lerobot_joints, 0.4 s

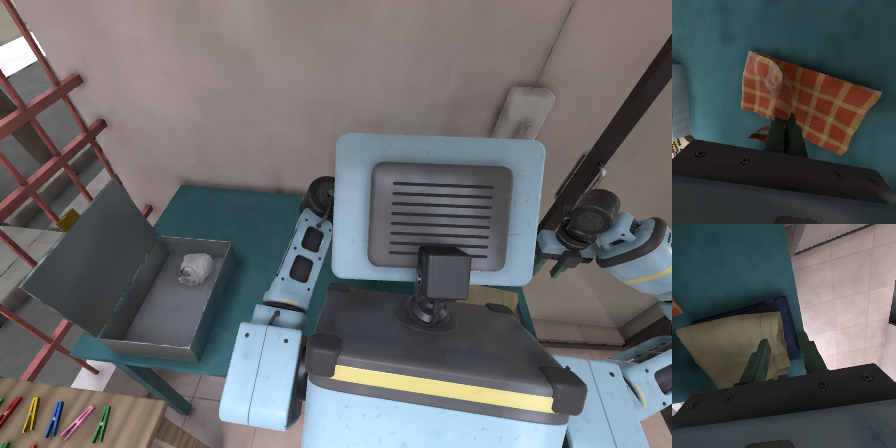R joints 131 68 -66 121 106 -112 56, 422 -333 904, 0 0 -100, 1 -100 0, 40. L joints 146 -3 -110 73 106 -105 75, 538 37 818, -4 49 -87, 8 -87 -49, 3. Torso joints 229. Base. Camera -108 117 1569, 67 8 -74, 14 -99 2
{"right_j1.pos": 131.0, "right_j2.pos": 68.3, "right_j3.pos": -65.7, "right_j4.pos": 121.4, "right_j5.pos": 106.1, "right_j6.pos": -112.3, "right_j7.pos": 56.0, "right_grip.pos": 36, "left_j1.pos": 145.7, "left_j2.pos": -2.7, "left_j3.pos": -110.0, "left_j4.pos": 72.7, "left_j5.pos": 105.9, "left_j6.pos": -104.7, "left_j7.pos": 74.5, "left_grip.pos": 3, "t1.pos": 229.1, "forward.pos": 0.0, "left.pos": 0.0, "turn_left.pos": 0.0}

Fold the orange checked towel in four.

{"right_j1.pos": 131.2, "right_j2.pos": 68.3, "right_j3.pos": -65.6, "right_j4.pos": 121.4, "right_j5.pos": 106.3, "right_j6.pos": -112.5, "right_j7.pos": 56.1, "right_grip.pos": 36, "left_j1.pos": 144.3, "left_j2.pos": -7.4, "left_j3.pos": -113.1, "left_j4.pos": 68.1, "left_j5.pos": 106.8, "left_j6.pos": -102.6, "left_j7.pos": 73.5, "left_grip.pos": 0, "t1.pos": 227.6, "forward.pos": 0.0, "left.pos": 0.0, "turn_left.pos": 0.0}
